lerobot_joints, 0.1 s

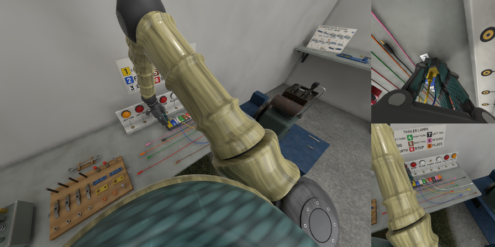R joints 122 -12 1 94 -13 -41 143, 739 -168 61, -17 -28 -94, 85 -53 0, 22. Torso joints 701. Base. Head -26 49. Camera 120 -34 746, 59 -29 -75, -44 -90 0
{"j1.pos": 121.9, "j2.pos": -11.9, "j3.pos": 1.0, "j4.pos": 93.6, "j5.pos": -13.3, "j6.pos": -41.4, "j7.pos": 143.1, "grip.pos": 20, "t1.pos": 701.1, "forward.pos": 0.0, "left.pos": 0.0, "turn_left.pos": 0.0, "pan.pos": -26.1, "tilt.pos": 49.0}

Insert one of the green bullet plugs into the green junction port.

{"j1.pos": 123.5, "j2.pos": -11.9, "j3.pos": 1.3, "j4.pos": 94.4, "j5.pos": -13.2, "j6.pos": -42.0, "j7.pos": 142.4, "grip.pos": 20, "t1.pos": 701.4, "forward.pos": 0.0, "left.pos": 0.0, "turn_left.pos": 0.0, "pan.pos": -25.9, "tilt.pos": 49.0}
